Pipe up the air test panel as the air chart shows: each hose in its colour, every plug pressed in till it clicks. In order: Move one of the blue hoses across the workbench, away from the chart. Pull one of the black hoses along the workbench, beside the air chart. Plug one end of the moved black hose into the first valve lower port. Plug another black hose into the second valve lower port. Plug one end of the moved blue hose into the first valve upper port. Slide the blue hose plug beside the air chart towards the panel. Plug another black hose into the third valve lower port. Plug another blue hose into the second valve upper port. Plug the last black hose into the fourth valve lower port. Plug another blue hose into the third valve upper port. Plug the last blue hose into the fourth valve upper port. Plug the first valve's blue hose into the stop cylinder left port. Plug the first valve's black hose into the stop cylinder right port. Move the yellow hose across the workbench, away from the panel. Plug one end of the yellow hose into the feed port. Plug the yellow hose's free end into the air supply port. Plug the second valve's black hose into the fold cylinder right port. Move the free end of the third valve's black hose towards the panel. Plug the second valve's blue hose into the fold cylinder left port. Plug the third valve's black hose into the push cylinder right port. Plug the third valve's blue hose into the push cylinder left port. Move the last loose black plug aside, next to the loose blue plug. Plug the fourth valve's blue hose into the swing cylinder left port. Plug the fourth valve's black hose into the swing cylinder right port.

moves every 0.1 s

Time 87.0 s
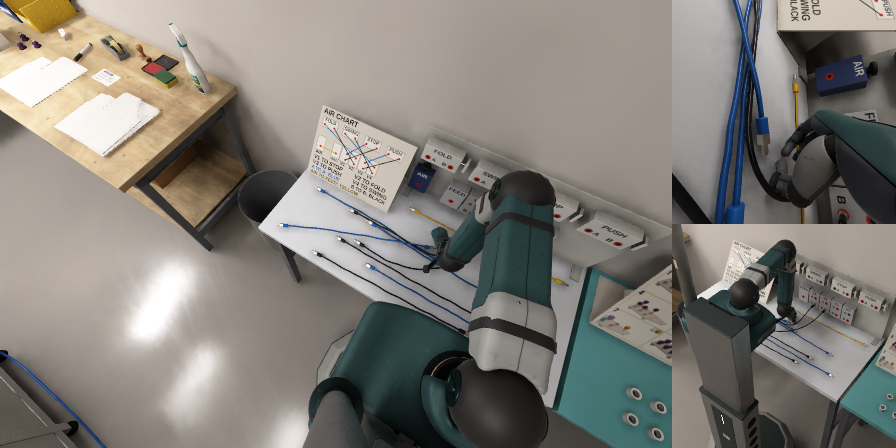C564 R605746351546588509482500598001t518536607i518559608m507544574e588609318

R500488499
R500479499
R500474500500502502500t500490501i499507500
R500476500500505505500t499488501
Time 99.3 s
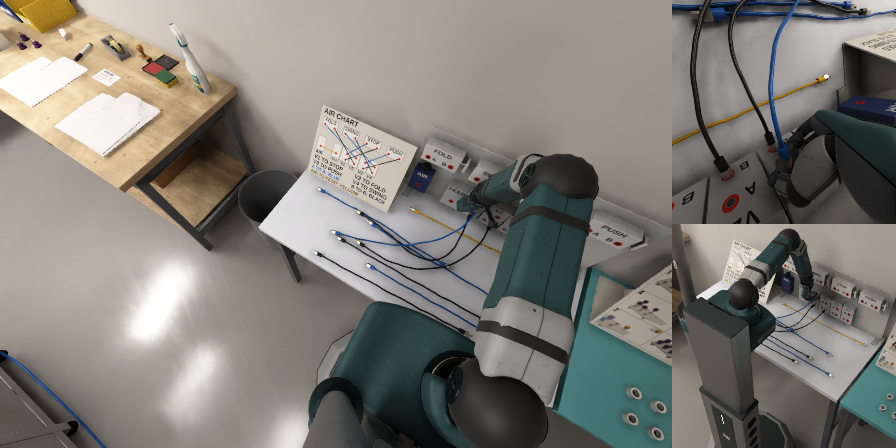C564 R631722375572567518432564536001t520536605i518559607m506545562e593594315

R500499501
R499500500t499508496i503488493
Rt500503499i501496498
R500500500500500500500t500499500i499501500
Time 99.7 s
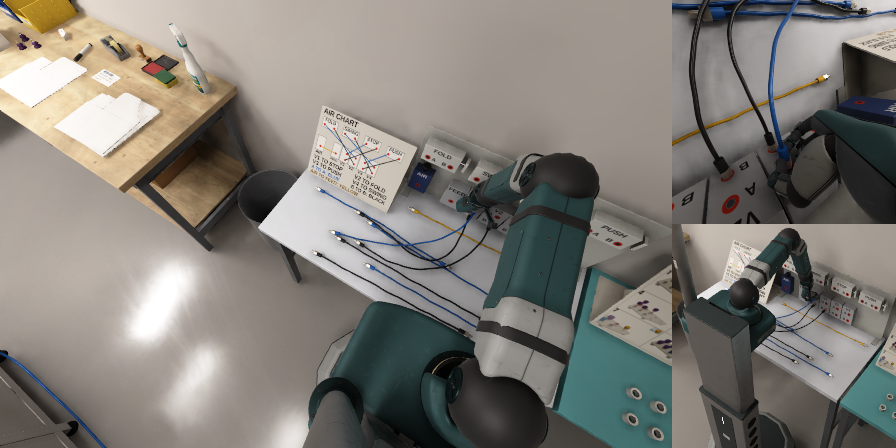C564 R631722375572566518432564536002t519535606i520559608m506545562e592594314

R500500500t500497500i498504500
Rt500496499i499505500
Rt499494501i499507500m500499505
Rt498494502i499504500m500498507
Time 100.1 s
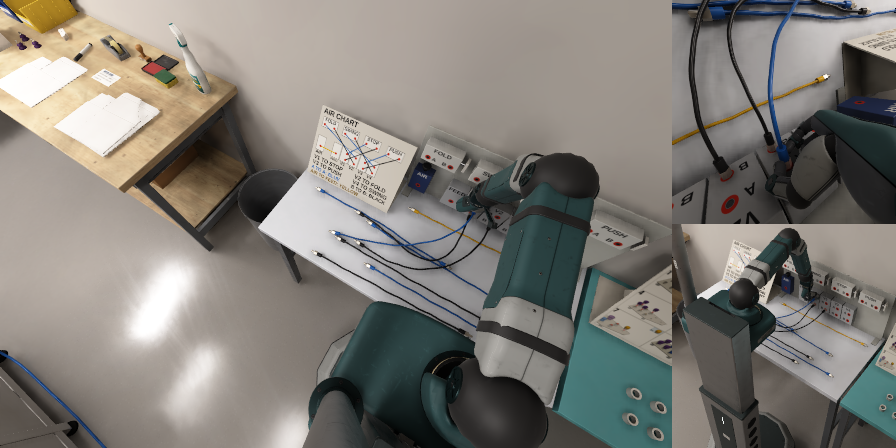C564 R631722374572566519432564536009t519531605i518565608m506545563e592594314

Rt498497501m500499508
Rm500500506
R498498497m500500505
R495496494
